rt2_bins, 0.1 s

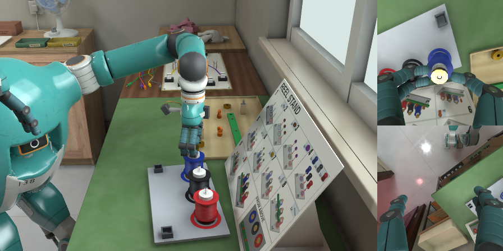R 379 -223 280, 0 0 -100, 0 100 0, 126, tips 0 -75 146, 12 74 147, -12 74 147. L 529 206 91, 0 0 -100, -30 95 0, 35, tips 0 27 129, 12 -25 130, -12 -25 131. Base. Camera 1009 -551 628, -49 74 -46, 84 54 -2

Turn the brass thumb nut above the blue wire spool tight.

0 128 128 128 128 128 128 0 128 128 128 128 128 128 128 128 128 128 128 128 128 128 126 203 128 128 128 128 128 128 128 128 128 128 128 128
